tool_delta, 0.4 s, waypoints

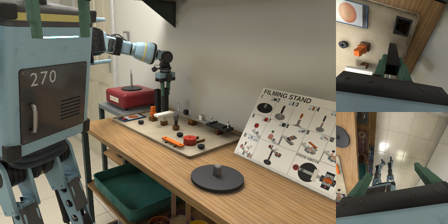R -207 4 592, 0 100 0, -48 0 -88, 110. L -15 355 1646, 0 100 0, 78 0 62, 26. Base. Camera 498, 0 27 96, 100 0 0

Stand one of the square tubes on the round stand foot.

R500500500500500500500 L477489452501500518474 B500500500
